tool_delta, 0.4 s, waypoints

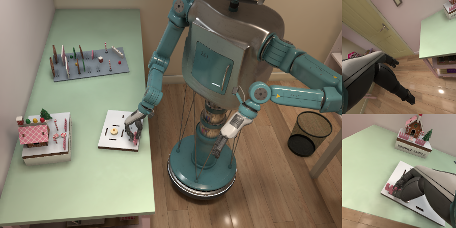R -104 1104 873, 14 93 -35, -98 18 8, 1, tips 15 39 124, 22 54 125, 4 55 125. L 241 849 653, 0 100 0, 69 0 73, 96, tips 15 12 123, 21 -106 124, 4 -106 125. Base. Camera 1162, 4 73 68, 100 -6 0

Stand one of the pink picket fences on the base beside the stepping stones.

R499502504500500500499t501511496i499491497m500496498 L500500500 B500500500
